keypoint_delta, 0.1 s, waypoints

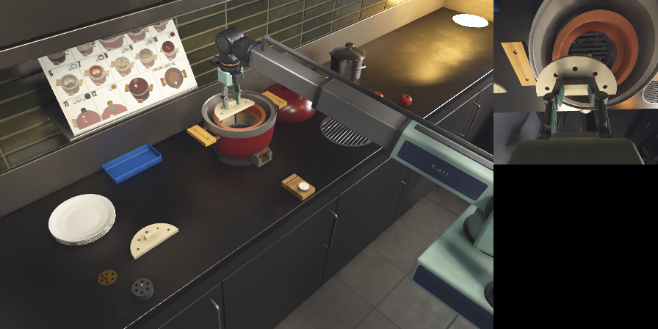R -54 796 1255, 0 100 0, 75 0 66, 39. Base. Camera 1028, 0 65 76, 100 0 0

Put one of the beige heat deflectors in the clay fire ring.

R505527560508501505493501493 B500500500
